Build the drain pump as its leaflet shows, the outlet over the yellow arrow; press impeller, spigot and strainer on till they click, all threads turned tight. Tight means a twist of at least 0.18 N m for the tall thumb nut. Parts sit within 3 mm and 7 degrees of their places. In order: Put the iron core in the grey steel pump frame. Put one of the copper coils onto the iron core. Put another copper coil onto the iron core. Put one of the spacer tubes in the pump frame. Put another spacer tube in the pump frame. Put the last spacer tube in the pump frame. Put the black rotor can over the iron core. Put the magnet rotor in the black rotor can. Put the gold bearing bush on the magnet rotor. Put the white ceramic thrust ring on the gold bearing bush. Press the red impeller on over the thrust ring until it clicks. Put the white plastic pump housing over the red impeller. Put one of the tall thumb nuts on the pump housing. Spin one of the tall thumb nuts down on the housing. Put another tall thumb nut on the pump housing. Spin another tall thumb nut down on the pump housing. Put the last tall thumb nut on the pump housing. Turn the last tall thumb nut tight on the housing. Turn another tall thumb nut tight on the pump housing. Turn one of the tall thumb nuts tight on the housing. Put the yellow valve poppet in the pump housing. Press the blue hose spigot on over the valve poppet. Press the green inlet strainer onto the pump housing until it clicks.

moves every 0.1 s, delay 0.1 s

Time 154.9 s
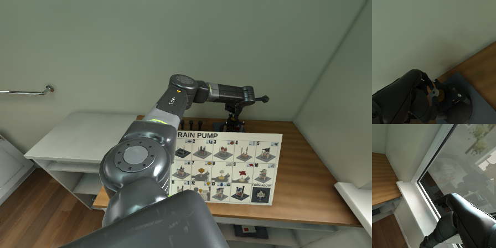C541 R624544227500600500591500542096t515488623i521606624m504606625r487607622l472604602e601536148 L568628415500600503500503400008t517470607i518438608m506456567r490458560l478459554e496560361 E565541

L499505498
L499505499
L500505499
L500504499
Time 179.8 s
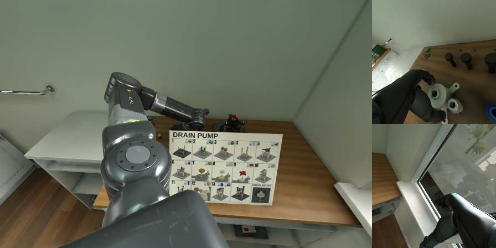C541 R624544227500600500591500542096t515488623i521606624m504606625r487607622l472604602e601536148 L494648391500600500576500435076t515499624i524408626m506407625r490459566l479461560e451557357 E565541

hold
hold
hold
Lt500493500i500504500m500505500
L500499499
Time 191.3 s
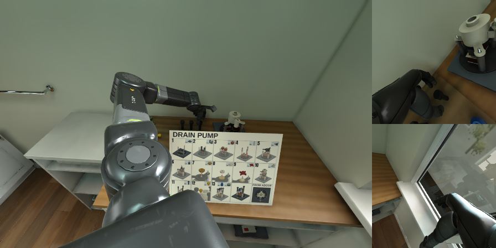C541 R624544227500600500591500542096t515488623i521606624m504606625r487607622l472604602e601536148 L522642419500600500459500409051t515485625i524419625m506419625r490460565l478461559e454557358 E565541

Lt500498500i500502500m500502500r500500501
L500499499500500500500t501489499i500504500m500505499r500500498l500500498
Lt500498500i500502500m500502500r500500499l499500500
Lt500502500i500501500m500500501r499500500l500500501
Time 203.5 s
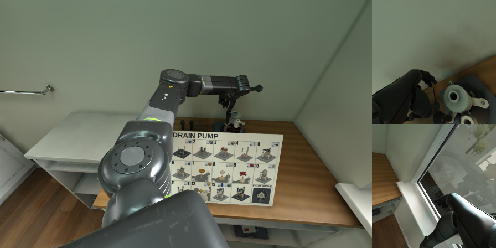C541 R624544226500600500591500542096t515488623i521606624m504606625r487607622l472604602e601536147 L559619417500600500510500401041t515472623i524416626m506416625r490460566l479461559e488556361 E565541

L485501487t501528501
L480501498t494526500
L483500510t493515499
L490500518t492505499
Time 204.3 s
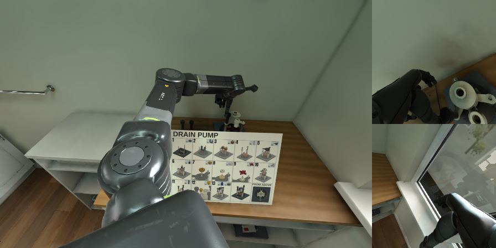C541 R624544227500600500591500542096t515488623i521606624m504606625r487607622l472604602e601536149 L554619422499600500510500400075t506506622i524416626m506416625r490460566l479461559e487555363 E565541

L503499501t506489500
Lt503495501
hold
Lt501501501
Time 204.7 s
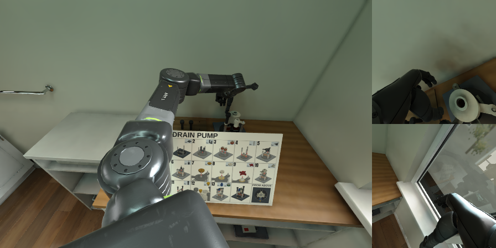C541 R624544227500600500591500542096t515488623i521606624m504606625r487607622l472604602e600535148 L556619424500600500510500401059t514490624i524416626m506416625r490460566l479461559e488556362 E565541

hold
L499499499
hold
hold
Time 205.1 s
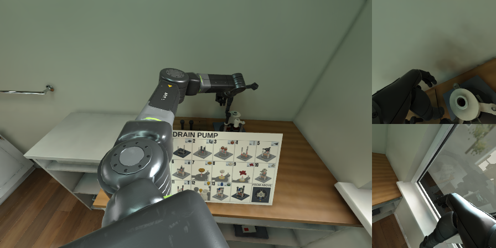C541 R624544227500600500591500542096t515488623i521606624m504606625r487607622l472604602e601535148 L556619424500600500510500401060t515491624i524416626m506416625r490460566l479461559e489556362 E565541

hold
hold
L506498490
L513498482
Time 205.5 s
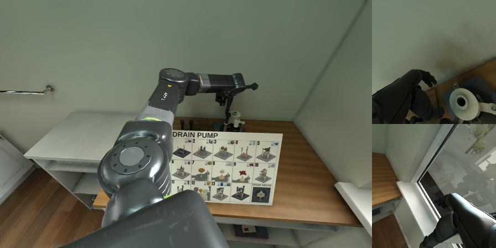C541 R624544227500600500591500542096t515488623i521606624m504606625r487607622l472604602e601535148 L555619424500600500510500401060t515491624i524416626m506416625r490460566l479461559e489556362 E565541

L513498477
L507499476
L498500478t500513500
L488500481t496517500
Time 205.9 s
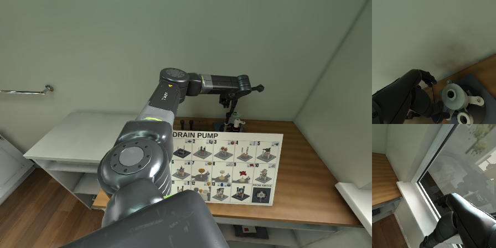C541 R624544226500600500591500542096t515488623i521606624m504606625r487607622l472604602e600536147 L559619415500600500510500401052t520483624i524416626m506416625r490460566l479461559e488555361 E565541

L481499492t493514499
L479499503t491510499
L485500513t493503499
L494500517t496498500
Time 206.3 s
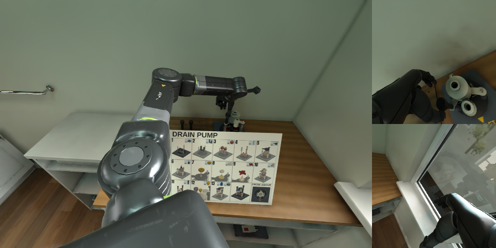C541 R624544227500600500591500542096t515488623i521606624m504606625r487607622l472604602e601535148 L553619416500600500510500401067t513499624i524416626m506416625r490460566l479461559e483556363 E565541

L505500517t499496500
L512498512t502495501
L516498502t505494501
L518498493t509495501
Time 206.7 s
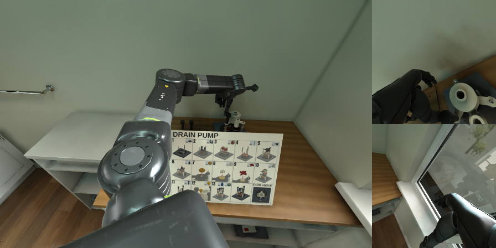C541 R624544227500600500591500542096t515488623i521606624m504606625r487607622l472604602e601535148 L555619421500600500510500401063t506494623i524416626m506416625r490460566l479461559e486556362 E565541

L515499485t511498501e511497500
L510500479t513504501
L501500477t512511501
L493501479t509520502
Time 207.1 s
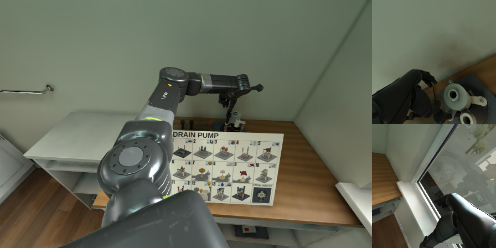C541 R624544226500600500591500542096t515488623i521606624m504606625r487607622l472604602e601535147 L559618416501600500510500401043t520474623i524416626m506416625r490460566l479461559e488555361 E565541

L485502488t501524501
L480500500t496519500
L483499511t494510499
L491500517t493503500
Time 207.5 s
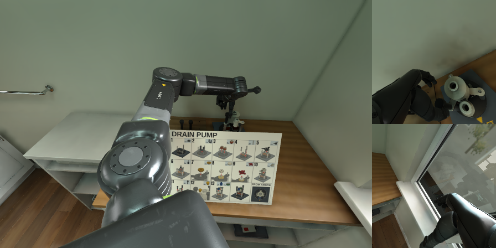C541 R624544227500600500591500542096t515488623i521606624m504606625r487607622l472604602e601535149 L554619416500600500510500401072t524503624i524416626m506416625r490460566l479461559e483555363 E565541

L501500518t492496500
L507500516t491488501
L510500511t492482501
L512500505t497478501
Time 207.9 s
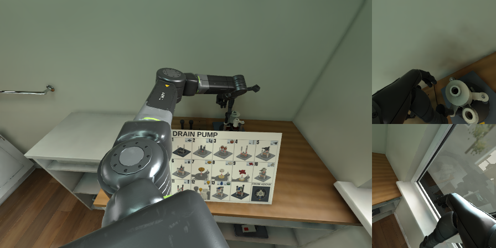C541 R624544227500600500591500542096t515488623i521606624m504606625r487607622l472604602e601535150 L556619419500600500509500400079t513510623i524416626m506416625r490460566l479461559e486556364 E565541

L509500497t501475500
L503500491t501475499
L493500487t500479498
L486499488t499485499
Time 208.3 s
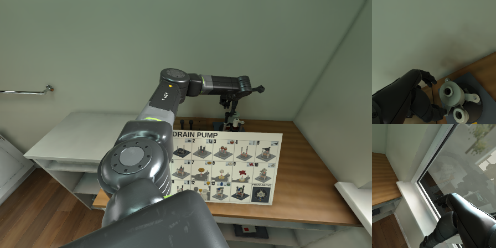C541 R624544227500600500591500542096t515488623i521606624m504606625r487607622l472604602e600535148 L559619415500600500510500401057t516488623i524416626m506416625r490460566l479461559e488556362 E565541

L481498495
L479499504t494495500e486496501
L481499513t490496500
L485500519t486495500
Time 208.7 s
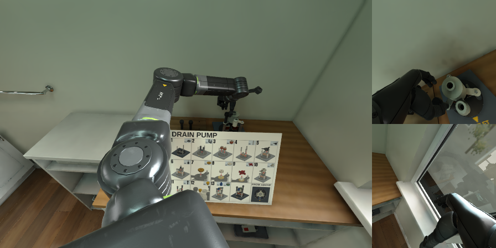C541 R624544227500600500591500542096t515488623i521606624m504606625r487607622l472604602e600535149 L555619415501600500510500400061t525492624i524416626m506416625r490460566l479461559e483555363 E565541

L493501521
L500500519t484483499
L508497515t483478499
L513492510t482476498
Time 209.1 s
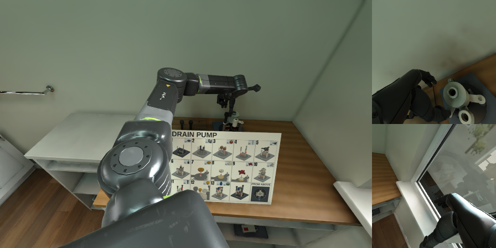C541 R624544227500600500591500542096t515488623i521606624m504606625r487607622l472604602e600535149 L558619420501600500511500401062t520494624i524416626m506416625r490460566l479461559e489555363 E565541

L509484505t484482497
L505479499t497499500
L500483497t507510502
L500491497t509513502
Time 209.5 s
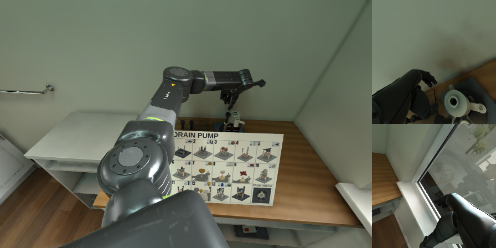C541 R624544227500600500591500542096t515488623i521606624m504606625r487607622l472604602e601535148 L561613421500600500510500401050t508481623i524416626m506416625r490460566l479461559e492554361 E565541

Lt507509501
hold
hold
Lt501501500
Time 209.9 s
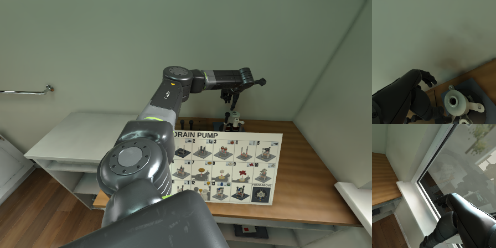C541 R624544227500600500591500542096t515488623i521606624m504606625r487607622l472604602e601536148 L561613421500600500510500401059t514490624i524416626m506416625r490460566l479461559e492554362 E565541

L498497498t501497500i500502499m500502500
L492489498500502500500t500494500i500507499m500508500
L484484498500504500500t500495500i500506500m500510500
L470493499500508500500t500496500i500505500m501505500
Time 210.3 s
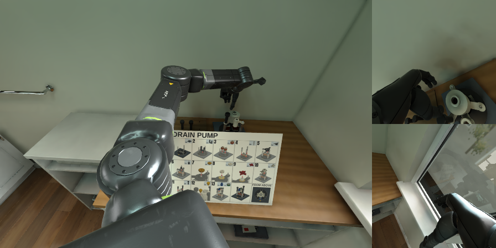C541 R624544227500600500591500542096t515488623i521606624m504606625r487607622l472604602e600535148 L558610421500600500508500400048t515486624i524422625m506423625r490460566l479461559e488553362 E565541

L457509499500512500500t500496500i500505500m501503500
L449519499500514500500t500496500m500501500
L449520498500514499500t500501500i499500500m500500501
L449521498500514500500t500496500i499502500m500503500r500500499
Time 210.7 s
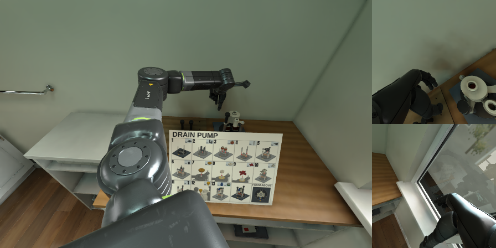C541 R624544227500600500591500542096t515488623i521606624m504606625r487607622l472604602e601535148 L541616421500600500490500400042t515482624i524426625m506425625r490460566l479461559e468555361 E565541

L450521498500514500500t500498500i500501500m500501500
L450521498500514500500t500495499i500502500m500502499
L450520498499514500500t500499500i501500500m500499500
L452519498500514500500i500499500
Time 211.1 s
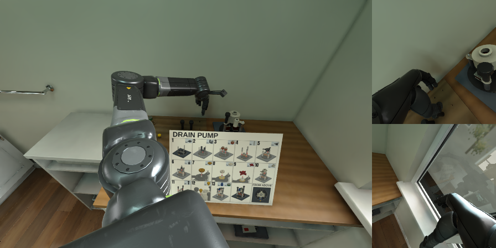C541 R624544227500600500591500542096t515488623i521606624m504606625r487607622l472604602e601536148 L524623421500600500474500404037t515479624i524427625m506427625r490460566l479461559e453556358 E565541

L456519498500513499500
L470522498500508499500t500501500
L484522499500504500500
L496515499
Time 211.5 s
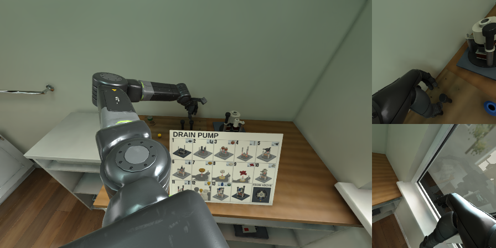C541 R624544227500600500591500542096t515488623i521606624m504606625r487607622l472604602e602536148 L509632420500600500460500408039t515480624i524426625m506426625r490460566l479461559e442555352 E565541

hold
L501500499
hold
hold
hold
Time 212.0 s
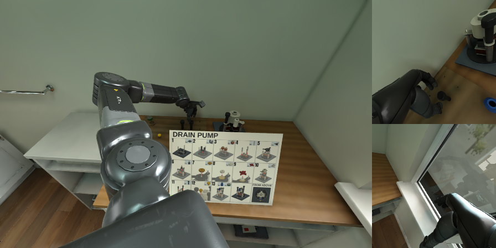C541 R624544227500600500591500542096t515488623i521606624m504606625r487607622l472604602e601536148 L508635420500600500459500409039t515480624i524426625m506426625r490460566l479461559e442555352 E565541

hold
L502499500
L503499500
L502499500
hold
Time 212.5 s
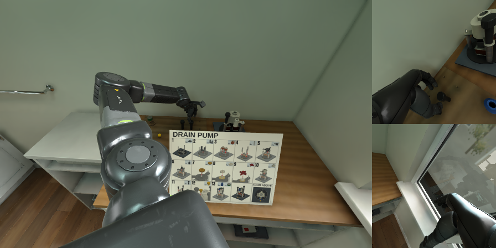C541 R624544227500600500591500542096t515488623i521606624m504606625r487607622l472604602e601536148 L509635421500600500459500409039t515480624i524426625m506426625r490460566l479461559e442555353 E565541

hold
hold
L500508499
L500516499
L500520499
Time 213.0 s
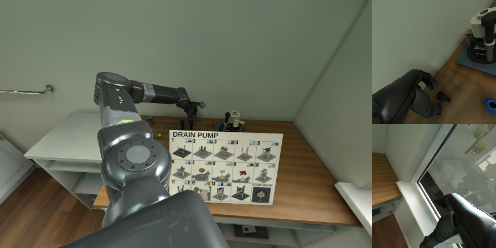C541 R624544227500600500591500542096t515488623i521606624m504606625r487607622l472604602e601536148 L509638421500600500459500409039t515480624i524426625m506426625r490460566l479461559e444555354 E565541

L501517499
L501510499
hold
hold
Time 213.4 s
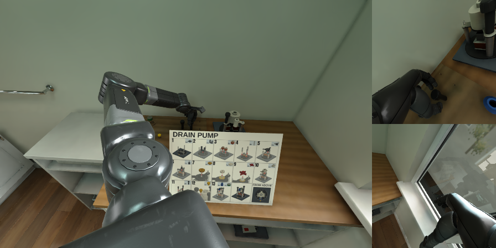C541 R624544227500600500591500542096t515488623i521606624m504606625r487607622l472604602e601536148 L509643421500600500459500409039t515480624i524426625m506426625r490460566l479461559e446556354 E565541

hold
Lt500495500i500504500m500505500
hold
Li500504500m500505500
Lt500496500i500504500m500505500
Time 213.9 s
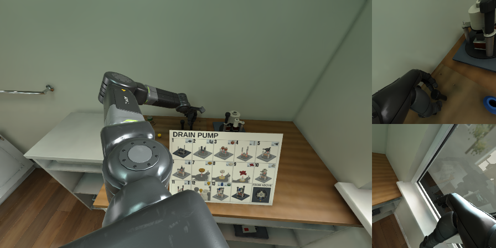C541 R624544227500600500591500542096t515488623i521606624m504606625r487607622l472604602e601536148 L509643421500600500459500409031t515476624i524429625m506430625r490460566l479461559e446556355 E565541

Lt500496500i500504500m500505500
Li500504500m500505500
Lt500496500i500504500m500505500
Lt500496500i500504500m500505500
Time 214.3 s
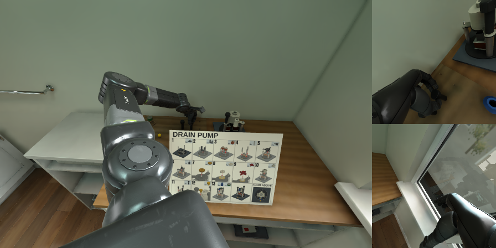C541 R624544227500600500591500542096t515488623i521606624m504606625r487607622l472604602e601536148 L509643421500600500459500409022t515473624i524434625m506436626r490460566l479461559e446556355 E565541

Lt500501500i500504500m500500499
Li500504500m500499499
Lt500496499i499500500m500503499
Lt501490498i500501499m500505499r500500499l500500499
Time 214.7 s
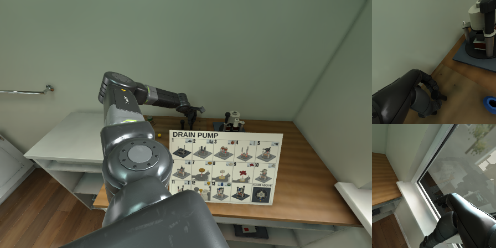C541 R624544227500600500591500542096t515488623i521606624m504606625r487607622l472604602e601536148 L509643421500600500459500409022t515474625i524437625m506437625r490460566l479461559e446556354 E565541

Lt501489498m500505499r500500497l500500497
Li500503499m500505498
Lt500490498i499504499m499506498r500500497l501500497
Lr500500497l501499498
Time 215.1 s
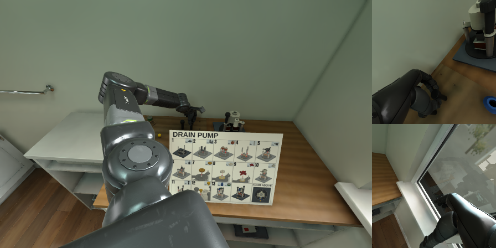C541 R624544227500600500591500542096t515488623i521606624m504606625r487607622l472604602e601536148 L509643421500600500459500409019t516471624i524437625m507437625r490460563l479461556e446556355 E565541

L500490499l501499498
L500474499m500506498r500500497l500500498
L502457499
L503447499r500499497l500500498
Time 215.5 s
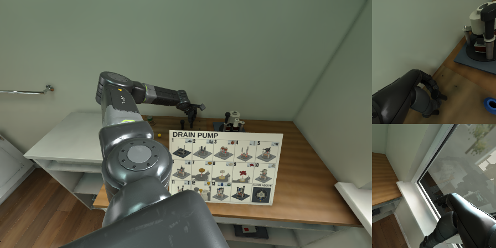C541 R624544227500600500591500542096t515488623i521606624m504606625r487607622l472604602e601536148 L509637420500600500459500409019t515471625i523437625m506437625r491460560l479460554e444555353 E565541

L512446497t500489497l500499498
L524451495t500488497i499505499m500507498
L538460493t500487496m500508497r499499498l500499499
L547468492i499506498l500499499
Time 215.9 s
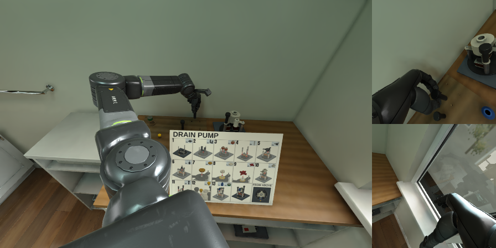C541 R624544227500600500591500542096t515488623i521606624m504606625r487607622l472604602e601536148 L517616419500600500459501409019t515471625i523437625m506437626r490459557l479459552e443554353 E565541

L551473491r499499499
L551475491r500498499
L551475491
L551474491
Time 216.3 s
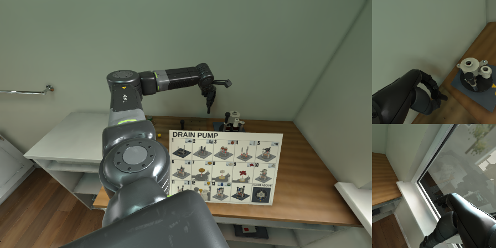C541 R624544227500600500591500542096t515488623i521606624m504606625r487607622l472604602e601536148 L534607416500600500459500409019t515471624i523437625m507438626r490457556l478459551e452555357 E565541

L551474490
Re500500500 L551474490e544493509
L551475490
L551473491
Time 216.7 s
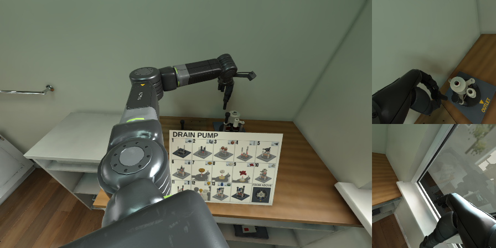C541 R624544227500600500591500542096t515488623i521606624m504606625r487607622l472604602e601535148 L557596413500600500459500409019t515471624i523437625m507438626r490457556l478459551e473553362 E565541

L551478490
L551483490
L545499491
L531523493
